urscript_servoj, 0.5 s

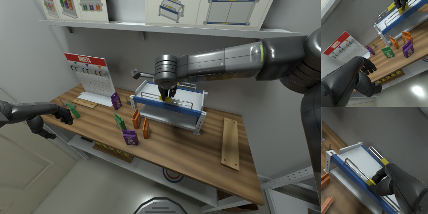R joints 124 16 -110 99 -107 74 -86, 541 -15 202, 8 0 -100, 99 -13 8, 2, tips 15 38 125, 21 56 127, 5 54 125, -13 49 122, -28 50 110. L joints 131 97 -99 132 91 -77 23, 352 352 211, 0 0 -100, -97 26 0, 46, tips 15 -17 124, 21 -77 125, 4 -77 125, -12 -78 122, -27 -80 109. Torso joints 229. Base. Head 0 37. Camera 129 2 522, 73 0 -68, 0 -100 0
servoj([2.1710, 0.2862, -1.9164, 1.7266, -1.8670, 1.2919, -1.5033]) # right
rq_move(250) # right
set_thumb([0.015, 0.038, 0.125]) # right
set_index([0.021, 0.056, 0.127]) # right
set_middle([0.005, 0.054, 0.125]) # right
set_ring([-0.013, 0.049, 0.122]) # right
set_little([-0.028, 0.050, 0.110]) # right
servoj([2.2792, 1.6958, -1.7254, 2.3121, 1.5820, -1.3459, 0.3938]) # left
rq_move(134) # left
set_thumb([0.015, -0.017, 0.124]) # left
set_index([0.021, -0.077, 0.125]) # left
set_middle([0.004, -0.077, 0.125]) # left
set_ring([-0.012, -0.078, 0.122]) # left
set_little([-0.027, -0.080, 0.109]) # left
set_torso([0.229])
set_base([0.000, 0.000, 0.0000])
set_head([0.0002, 0.6499])

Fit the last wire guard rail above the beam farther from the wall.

servoj([2.1480, 0.2965, -1.8973, 1.6746, -1.8031, 1.2788, -1.5651]) # right
rq_move(254) # right
set_thumb([0.014, 0.051, 0.121]) # right
set_index([0.020, 0.046, 0.123]) # right
set_middle([0.004, 0.053, 0.124]) # right
set_ring([-0.012, 0.047, 0.121]) # right
set_thumb([0.015, -0.016, 0.124]) # left
set_base([0.000, 0.000, 0.0003])
set_head([-0.0001, 0.6488])
